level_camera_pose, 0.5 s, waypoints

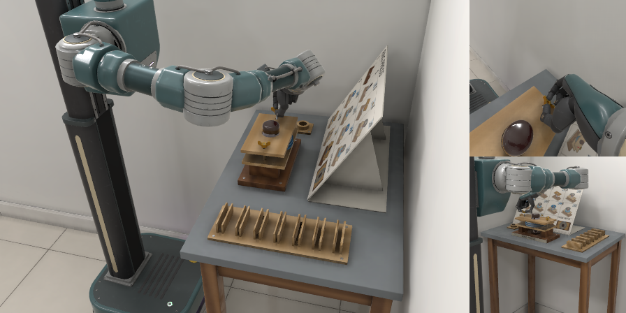R 86 640 1151, -21 98 5, -9 -7 99, 3, tips 18 34 106, 19 57 108, 6 45 64, -10 42 57, -22 42 52. Base. Camera 1540, -3 56 83, 100 5 0
R522660538479598505491493599003t500500500i500500500m500500500r500500500l500500500 B500500500

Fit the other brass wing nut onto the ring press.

R522662538474597505492493599000t500502499i501496498m500499501
